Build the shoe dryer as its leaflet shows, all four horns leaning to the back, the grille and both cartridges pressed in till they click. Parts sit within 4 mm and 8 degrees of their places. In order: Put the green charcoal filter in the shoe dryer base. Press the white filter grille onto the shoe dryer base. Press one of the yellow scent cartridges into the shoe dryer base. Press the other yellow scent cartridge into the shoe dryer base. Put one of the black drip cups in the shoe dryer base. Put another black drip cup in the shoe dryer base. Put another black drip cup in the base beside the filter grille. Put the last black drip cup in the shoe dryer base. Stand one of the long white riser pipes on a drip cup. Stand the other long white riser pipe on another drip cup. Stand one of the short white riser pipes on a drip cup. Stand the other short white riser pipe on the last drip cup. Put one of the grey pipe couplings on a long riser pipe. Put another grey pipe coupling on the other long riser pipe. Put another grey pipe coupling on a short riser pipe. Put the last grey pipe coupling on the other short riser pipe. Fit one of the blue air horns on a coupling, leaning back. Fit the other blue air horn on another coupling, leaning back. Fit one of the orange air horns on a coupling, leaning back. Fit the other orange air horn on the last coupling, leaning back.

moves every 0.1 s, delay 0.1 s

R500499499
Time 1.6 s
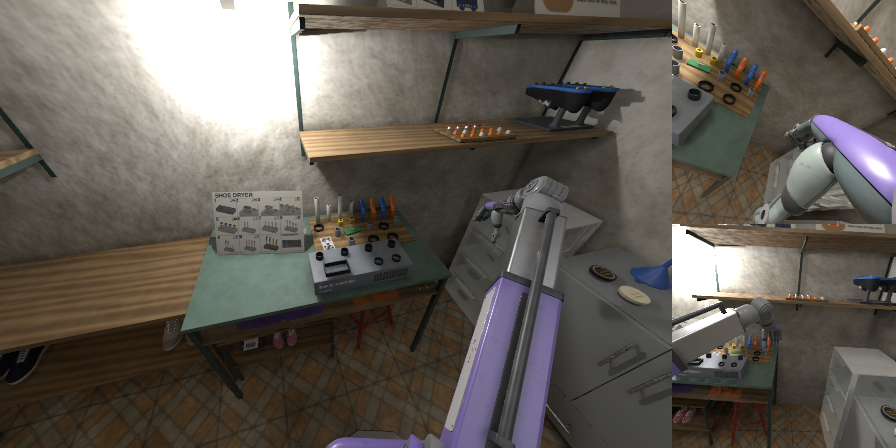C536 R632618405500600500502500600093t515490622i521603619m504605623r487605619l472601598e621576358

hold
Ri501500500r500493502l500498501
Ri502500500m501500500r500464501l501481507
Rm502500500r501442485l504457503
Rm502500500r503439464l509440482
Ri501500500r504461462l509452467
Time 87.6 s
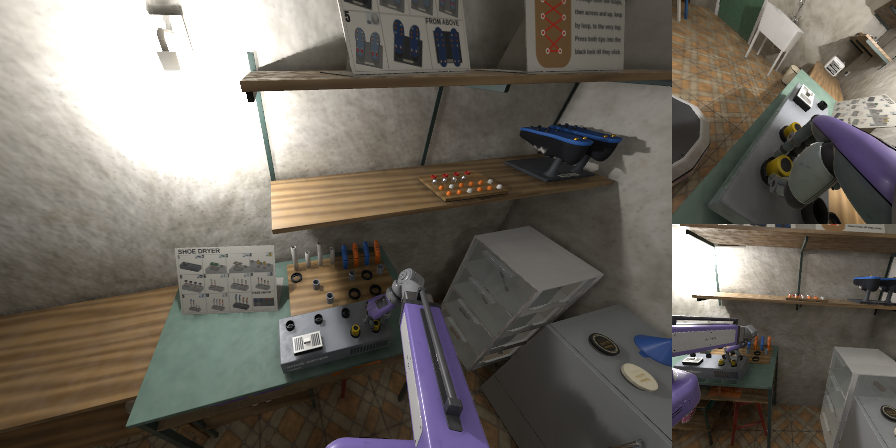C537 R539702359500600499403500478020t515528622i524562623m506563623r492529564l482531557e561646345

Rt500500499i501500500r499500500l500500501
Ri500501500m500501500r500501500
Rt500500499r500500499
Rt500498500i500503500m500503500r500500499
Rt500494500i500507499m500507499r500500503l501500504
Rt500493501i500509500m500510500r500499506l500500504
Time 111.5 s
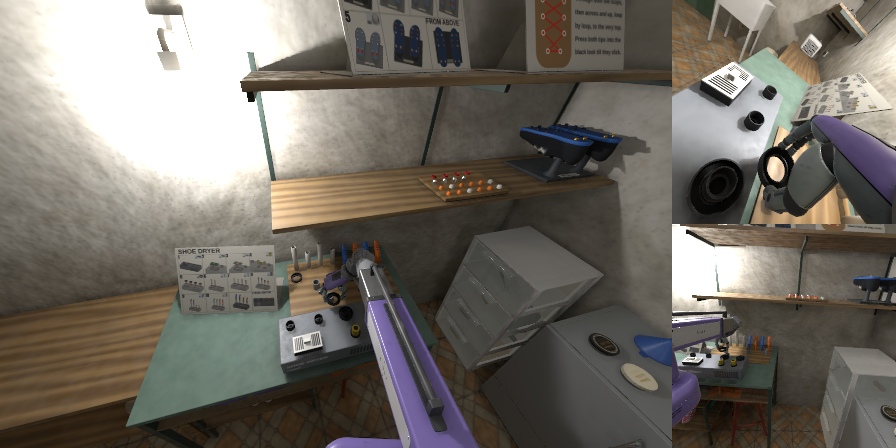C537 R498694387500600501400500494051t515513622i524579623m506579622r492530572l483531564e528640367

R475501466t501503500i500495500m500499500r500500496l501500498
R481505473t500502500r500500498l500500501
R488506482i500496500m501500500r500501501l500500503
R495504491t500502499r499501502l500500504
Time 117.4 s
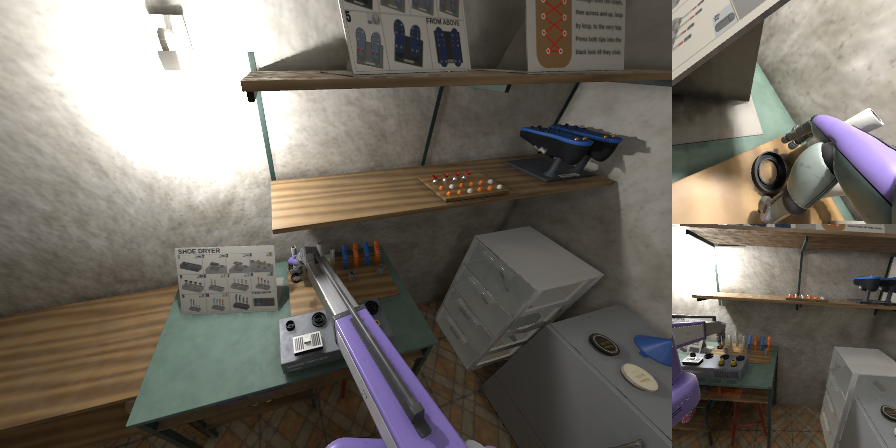C537 R449713439501600500431500572077t515501622i524593622m506594623r491531579l482532570e481657399

R501511499500501501500t500506500i500490501m500494500
R501513499t500509500i500491501m500491500
R501511499t500510500i500494500m500494500
R501507499m500495500
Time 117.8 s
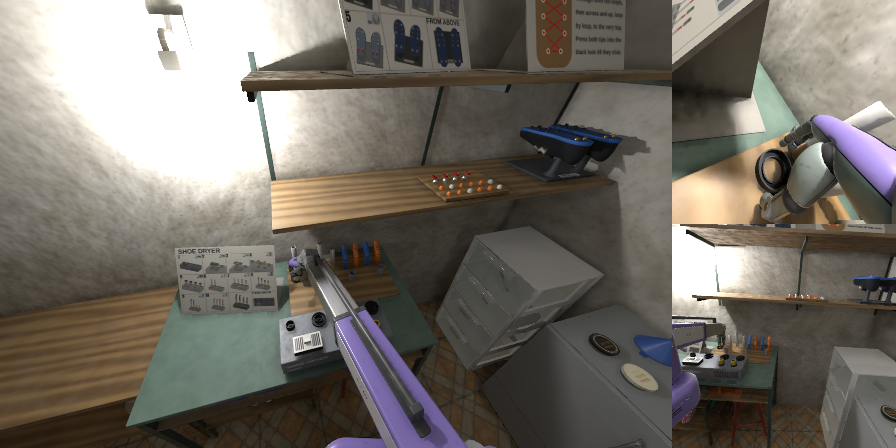C537 R449716439500600500431500573068t515505622i524586623m506590623r491531579l482532570e481660399

R501503499t500500499m500496500
Rt500499500
Rt500501500
Rm500499500
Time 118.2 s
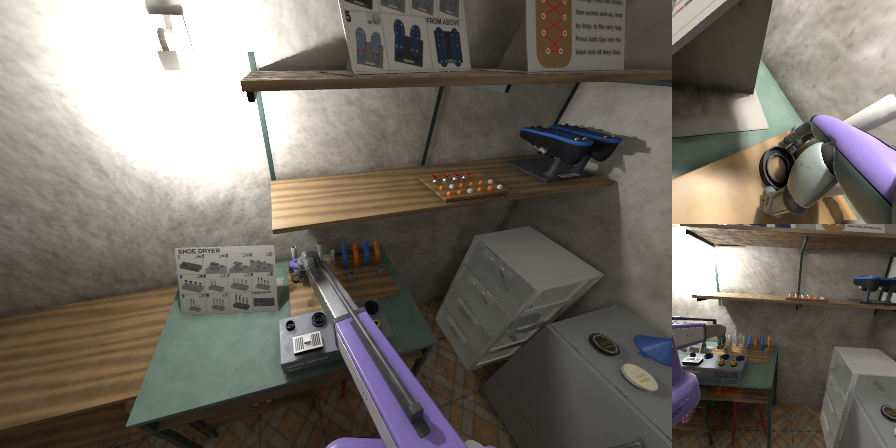C537 R449719439500600500431500573056t515511622i524582623m506583623r491531579l482532570e481662399

Rt500507499i500495500m500495499r500500499
R500497499t501522496i499488500m500488498r501499496l501500497
R501493499t502526494i499483499m500485497l502499496
R501489499t501518496i499489499m500490498r500499496
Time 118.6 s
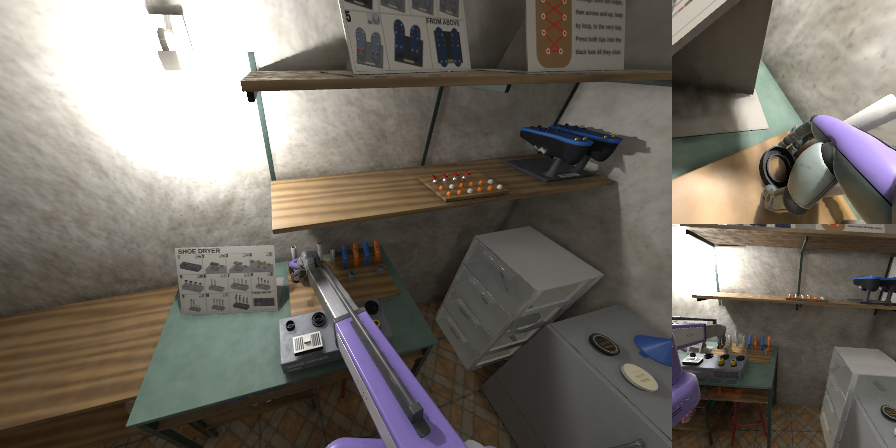C537 R449719439500600500431500573051t515514622i524580623m506580623r491531578l482532569e481662399

R501485499t501513498i499492499m500492499r500499496l502500496
R500483499t501509499i499494500m500495500r500499496l501499496
R501488499t501507500i499496500m500496500r500499496l501499496
Rt500505500i500497500m500497500r500499496l501499496
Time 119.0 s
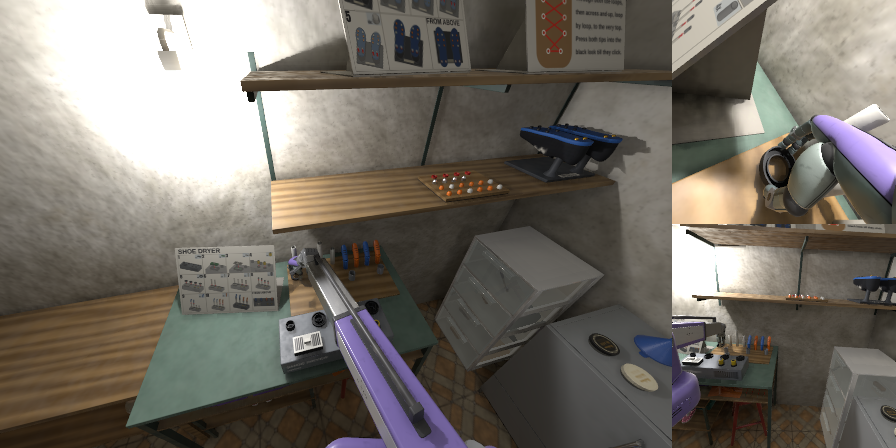C537 R449714439500600500431500573051t515514622i524579623m507580623r492530573l483531564e481658399

Rt500503499m500498499r500499496l500500498
Ri500498500r500500497l500501501
R501497498500499500500t500502500m500499500r500501500l500501503
R502494489500497500500t500501500i499498500r500501502l500501505
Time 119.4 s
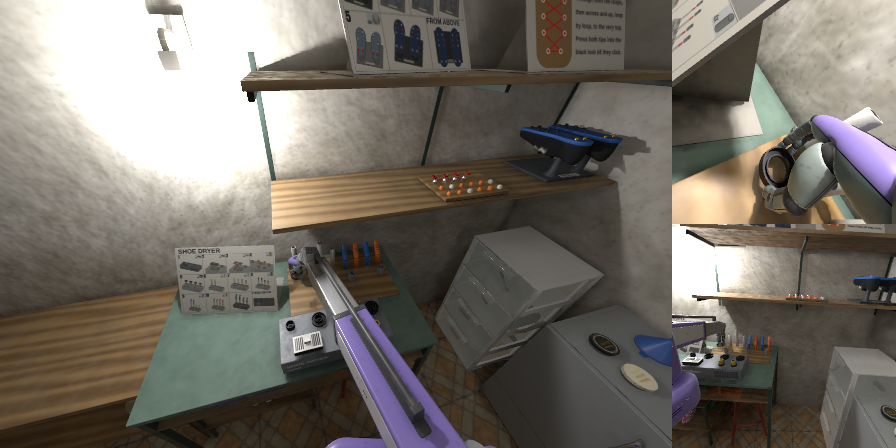C537 R449713439500600500431500573052t515513622i524579623m507580623r492529569l483530560e481657399

R503489477500494500500r500501503l500501505
R505483463500491500500t500501500r499501503l500501505
R506479454500488501500
R507477448500486500500i500499500r500500501
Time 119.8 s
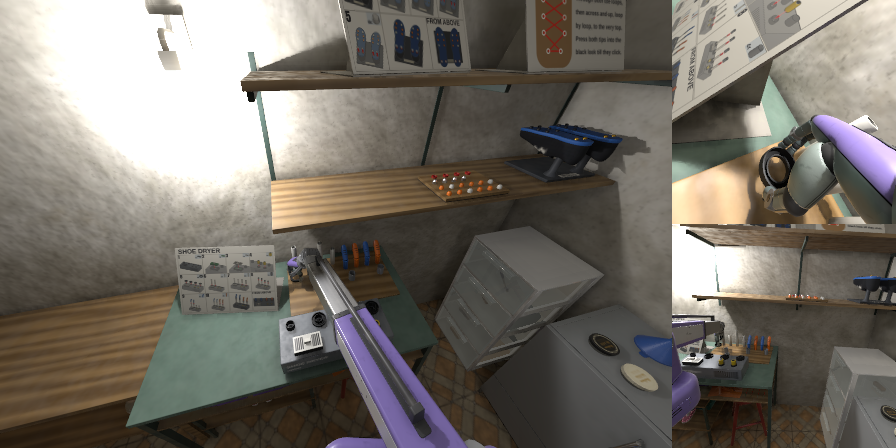C537 R450709431500600500426500567053t515512622i524579623m507580623r492530573l483531565e483653392

R506477447500486500500l500500502
R505478447499486500500l500500502
R505478446499485500500r500500501
R505479445499484500500l500501502
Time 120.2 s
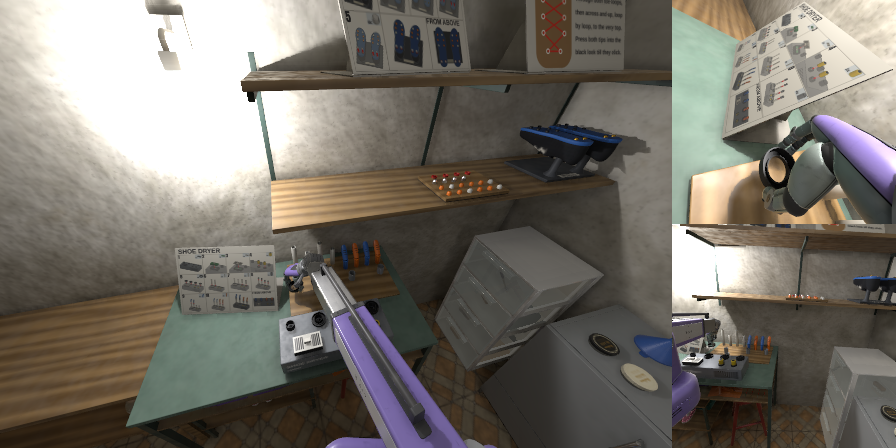C537 R452701412500600501415499553053t515511623i524579623m507580623r492531575l483531567e488645375

R505480445499484500500i500499500
R505483445499484500500
R504486444499484500500m500499500
R504494449499486500500
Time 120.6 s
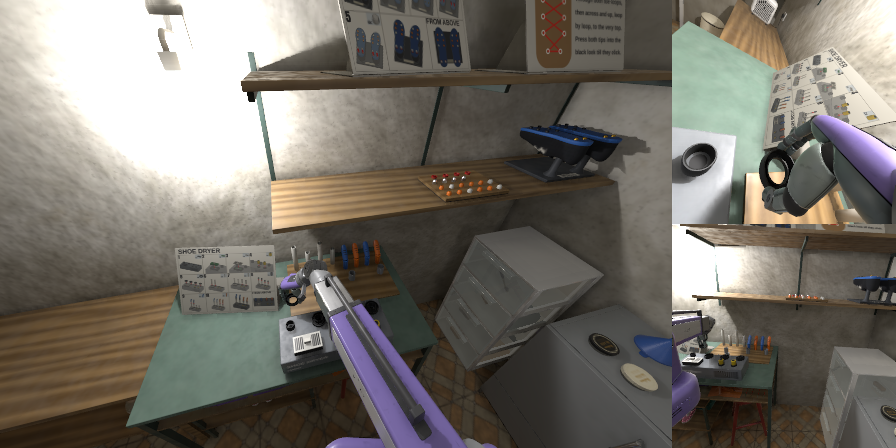C537 R457694385500600501405499531053t515512623i524579623m507580623r492531577l482532569e496640357

R504502456499488500500
R503506466498491500500
R502506476498493500500
R501503488t500501500
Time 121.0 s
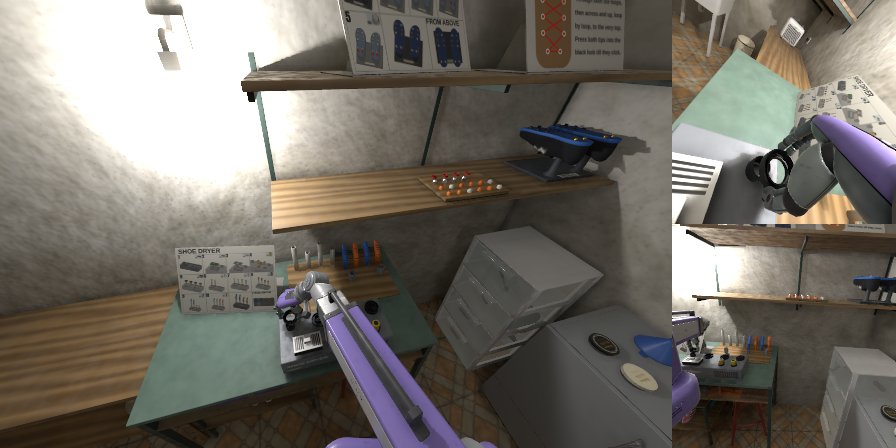C537 R458694369500600501401500516053t515512622i524579623m507580623r492531577l482532569e498639344

hold
hold
hold
hold
